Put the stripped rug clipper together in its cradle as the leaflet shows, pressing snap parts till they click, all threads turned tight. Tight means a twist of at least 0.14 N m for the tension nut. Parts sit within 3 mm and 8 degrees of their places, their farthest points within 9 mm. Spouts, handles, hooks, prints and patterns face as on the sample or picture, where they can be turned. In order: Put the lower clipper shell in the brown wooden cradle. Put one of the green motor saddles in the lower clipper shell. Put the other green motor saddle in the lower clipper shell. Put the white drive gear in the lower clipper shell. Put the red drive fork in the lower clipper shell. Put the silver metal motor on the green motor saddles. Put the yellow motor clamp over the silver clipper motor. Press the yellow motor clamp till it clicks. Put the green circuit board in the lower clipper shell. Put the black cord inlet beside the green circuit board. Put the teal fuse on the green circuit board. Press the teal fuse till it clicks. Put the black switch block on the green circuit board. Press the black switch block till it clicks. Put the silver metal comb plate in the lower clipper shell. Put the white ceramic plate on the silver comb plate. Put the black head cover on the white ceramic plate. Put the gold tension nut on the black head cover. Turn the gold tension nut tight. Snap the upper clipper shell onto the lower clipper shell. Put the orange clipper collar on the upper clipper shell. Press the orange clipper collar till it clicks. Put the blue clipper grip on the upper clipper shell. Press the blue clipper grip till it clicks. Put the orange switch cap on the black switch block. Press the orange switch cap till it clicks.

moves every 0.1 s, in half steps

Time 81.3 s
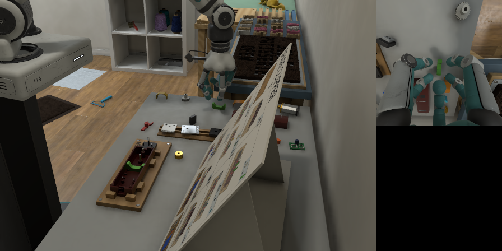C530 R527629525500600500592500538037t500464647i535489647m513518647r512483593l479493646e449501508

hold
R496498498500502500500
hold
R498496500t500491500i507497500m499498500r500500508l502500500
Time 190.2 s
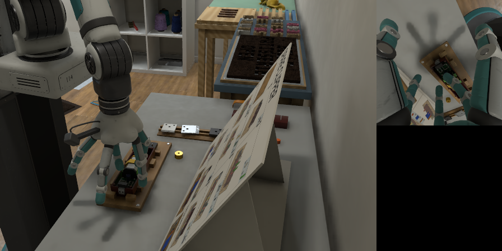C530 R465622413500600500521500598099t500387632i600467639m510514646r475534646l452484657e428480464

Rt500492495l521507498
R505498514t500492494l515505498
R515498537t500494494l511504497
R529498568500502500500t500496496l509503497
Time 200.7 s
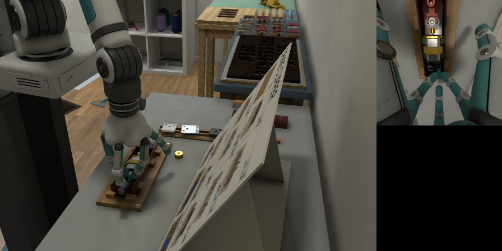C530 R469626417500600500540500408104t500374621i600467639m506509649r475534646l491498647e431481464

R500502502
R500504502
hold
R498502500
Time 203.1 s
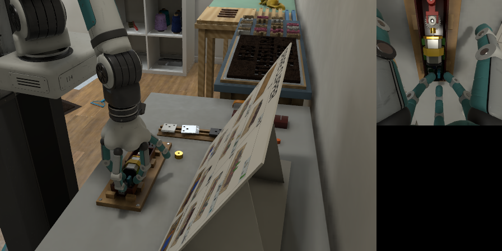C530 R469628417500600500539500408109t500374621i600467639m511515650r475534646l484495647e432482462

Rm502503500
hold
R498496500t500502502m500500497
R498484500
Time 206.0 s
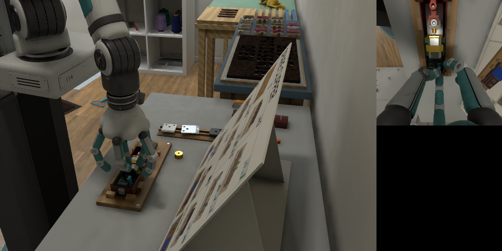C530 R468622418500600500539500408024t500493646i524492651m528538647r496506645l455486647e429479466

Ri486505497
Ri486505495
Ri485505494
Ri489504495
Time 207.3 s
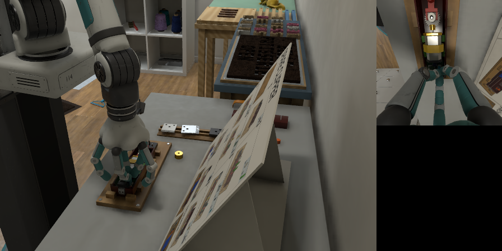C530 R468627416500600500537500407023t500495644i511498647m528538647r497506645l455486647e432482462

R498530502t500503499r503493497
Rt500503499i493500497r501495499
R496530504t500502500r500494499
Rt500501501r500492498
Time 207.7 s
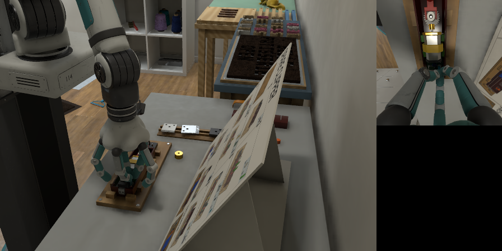C530 R468628416500600499537499407022t500496644i511499647m528538647r498506644l455486647e432482461

Rt500500502r499489497
R498528504t500498503r499487497
R498512504t500496503
R496492504t500497502r499494498
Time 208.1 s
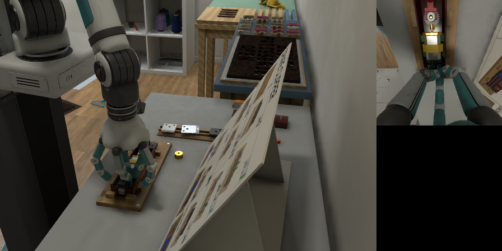C530 R468627416500600500537499407023t500495646i512498648m528538647r497505646l455486647e431482462

R496478504t500500499r500497498
R498466502t500503498r502499498
R498472500t500503498
Rr501498498
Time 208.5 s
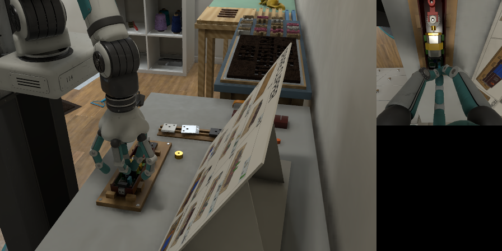C530 R468622416500600500537500407024t500494646i512497648m528538647r497506646l455486647e429479465

hold
hold
Rt500488499i509496501r494507501
hold
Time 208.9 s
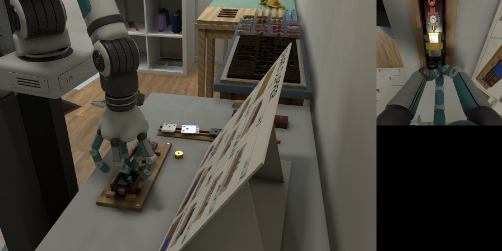C530 R468622416500600500537500407026t500492645i513497648m528538647r496507646l455486647e429479465

Rt500485501i509496500r494507501
Rt500490502i508497500r494507500
Ri504498498r494508500
hold
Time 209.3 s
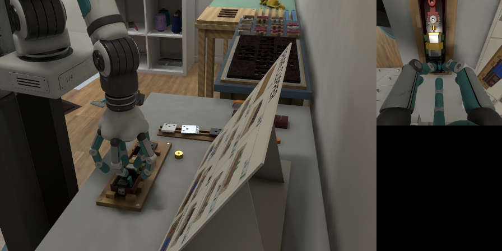C530 R468622416500600500537500407044t500477647i522493648m528538647r488516646l455486647e429479465

Ri501500499
hold
hold
R510498525500494500500t500504500i563480500m498497500r502497500l445482492
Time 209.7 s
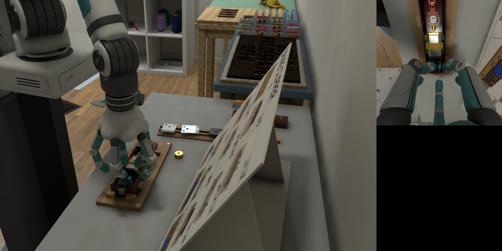C530 R468622416500600500537500407048t500476647i523493647m528538647r485520646l455486647e429479465

R522498552500484500500i590471483m496494500r503496500l432478482
R536500581500474500500m494492500
R545500600500468498500m493491500
R552498612500464498500m493491500
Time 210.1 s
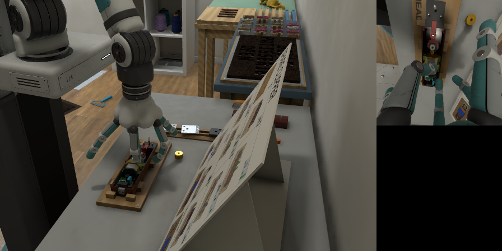C530 R475622432500600500553500415036t500480647i609465633m522530647r488516646l390465631e431477473

R556498614500462500500m493490500l497499498
R564500611502462500500m493490500
R572500606502462498500t500501500m496495500
R581500596502464498500t500507497i501500499m498497498r504495498l502500502
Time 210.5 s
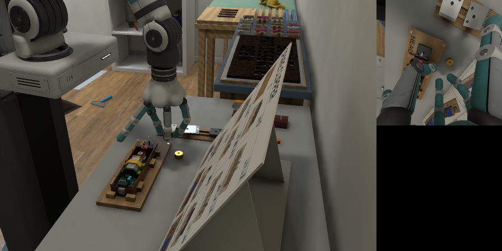C530 R489622456500600499574500433027t500480647i611464631m515520647r488516646l387463629e436477482

R592500589502466500500t500500499i502499498m499498499r501500500l501500500
R600502580502468500500t500499500m497496500
R605504572502470498500r498502501l499500499
R607502568502470498500l498499498
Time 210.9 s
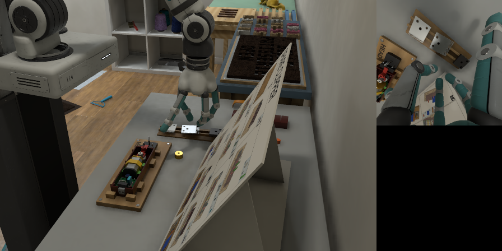C530 R510623474499600499588500453023t500481646i613463629m512517647r489515646l391464632e447482488

R607502568502470498500m499499500l498499498
R603502568502472498500l496499496
R594502561500474498500
R567508545500480498500
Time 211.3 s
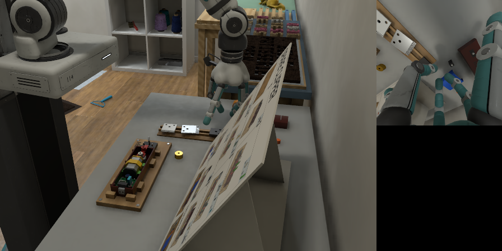C530 R533624488499600499596500472023t500481646i613463629m511516647r489515646l390464632e460490493

R538512527502488498500
R515508509
R504502500500498498500
hold
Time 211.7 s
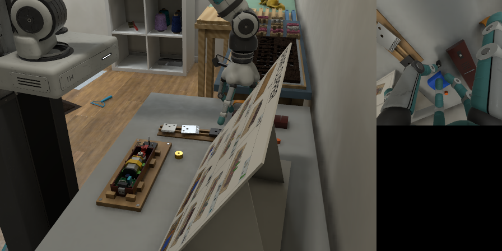C530 R539626492500600500598500478023t500481646i613463629m511516647r489515646l390464631e464493495

R496498500
R496500500500502500500
R498512498500510500500
R498526498500516500500
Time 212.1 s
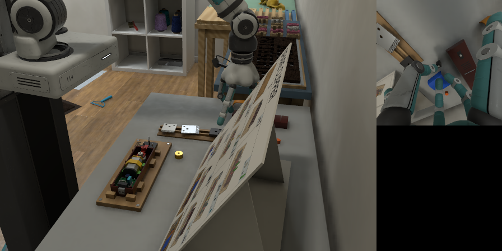C530 R538627492500600500597500475023t500481646i613463629m511516647r489515646l389464631e464494495

R498532498500514500500
R498532500500510500500
R498528500500506500500
R498520500
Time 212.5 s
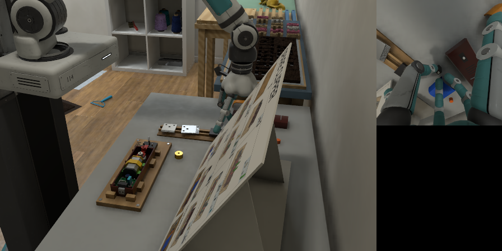C530 R539634492499600500595500467023t500481646i613463629m511516647r489515646l389464631e468498495

R496510498
hold
hold
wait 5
R498496498
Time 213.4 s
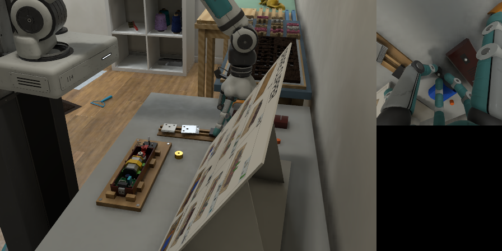C530 R538635492500600500594500467023t500481646i613463629m511516647r489515646l389464631e469498495

hold
hold
hold
Rt500503500m498497500r502498500l498499498
Rt500504500m497496500r503497500
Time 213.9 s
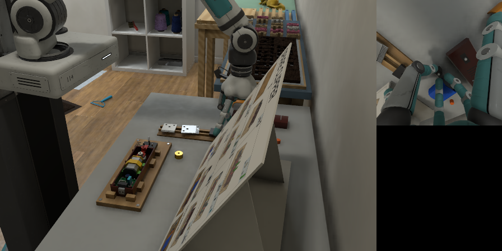C530 R538635492500600500594500467020t500482646i613463629m511515647r489515647l389464631e469498494

Rt500504500m497496500r503496500
Rt500504500m497496500r503496500
Rt500504500m497496500r503496500
Rt500505500m497495500r503496500
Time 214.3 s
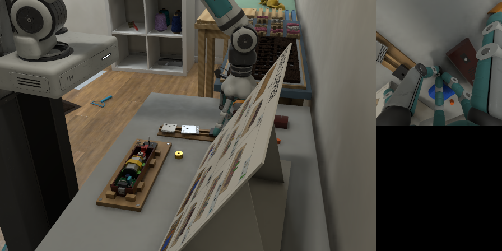C530 R538635492500600500594500467012t500486647i613463629m508511648r492511647l389464631e469498494

Rt500502499m498498499r501498499
Rt500506496i498501502m497495496r503496496l500500499
Rt500510493i495502505m494492493r505493494l503501503
Rt500511493i493502506r506492494l506502505
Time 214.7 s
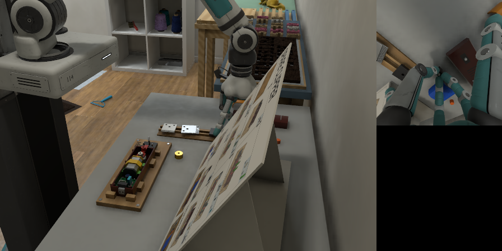C530 R538635492500600500594500467009t500487646i610464632m507510646r493510646l392465634e469498494

R496486498i493502506l506502505
R492462495500502498500i494502505l506502505
R471448482500512498500i494502505l505502504
R439450461500526500500
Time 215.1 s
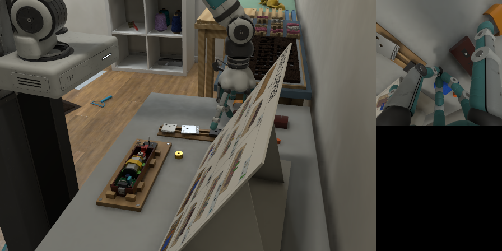C530 R534628489500600500592499461009t500487646i603467638m507510646r493510646l399467639e464493494

R410462443502536500500
R399472432502542500500
R393480430500544502500
R393482432498544502500
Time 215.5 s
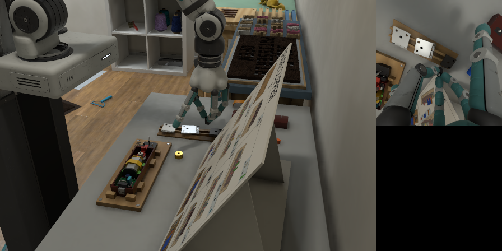C530 R513622475500600500576500435009t500487646i601467639m507510646r493510646l400468640e450483488

R395482430500544502500i499500501r504492495l501500500
R395482426500546500500
R400486420500548500500
R406488415498550502500l504501502
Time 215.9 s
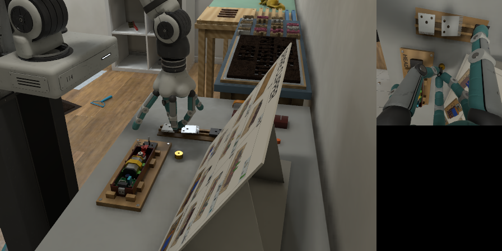C530 R491619459501600501549500413009t500487646i599468641m507510646r493510646l401468640e435476484

R415490405498552502500l506502503
R421494398500554502500
R428498394500554502500l505502503
R432498391498556502500l505502502
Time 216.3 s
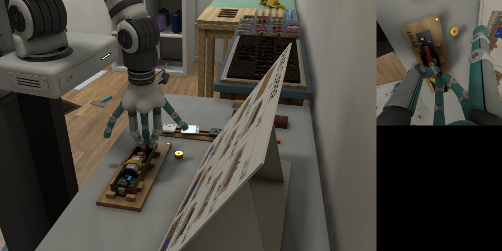C530 R475618437500600501510501401009t500487646i598468641m507510646r493510646l408470644e427475478

R436500393498554502500
R439504397498552502500
R454516420498540502500
R475530456498522500500
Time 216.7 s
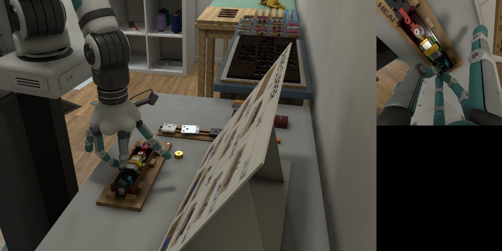C530 R463621418500600500477500403009t500487646i598468641m507510646r493510646l411471645e425477469

R491532483
R498516496
hold
R500498500500500500500
hold
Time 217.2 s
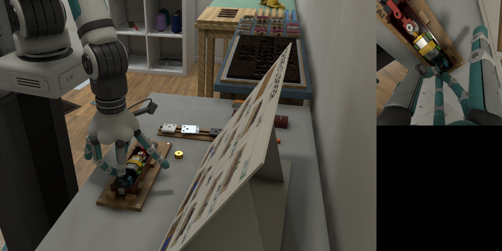C530 R463624417500600500475500403009t500487646i598468641m507510646r493510646l411471645e427479465

hold
hold
Rt500511494m496492496r504493496
hold
hold
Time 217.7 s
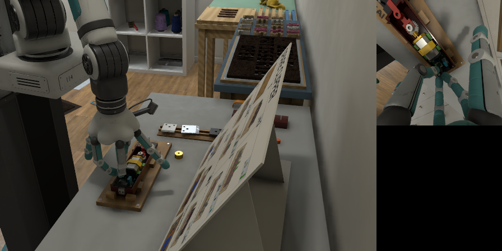C530 R463624417500600500475500403009t500487646i598468641m507510647r493510646l411471645e427479465

R500504504500502500500
R500506506
R500504504
hold
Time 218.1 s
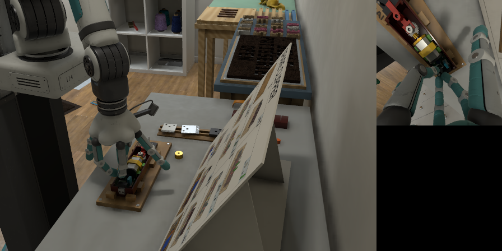C530 R463625418500600500474500403009t500487646i598468641m507510647r493510646l411471645e428479465

hold
R500502500500502500500
R500504500
R500506500
R498506500
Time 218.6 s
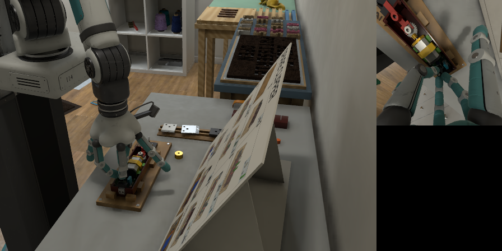C530 R463626418500600500474500404009t500487646i598468641m507510647r493510646l411471645e428480464

R498506500
R498506500
R498504500
R498502500
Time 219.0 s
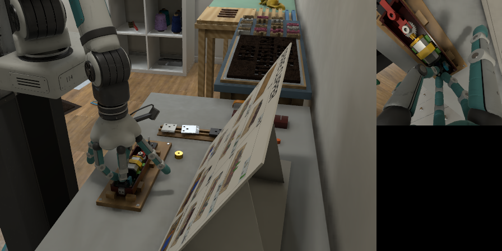C530 R463628418500600500474500404009t500487646i598468641m507510647r493510646l411471645e429480463

hold
R498500500
hold
hold
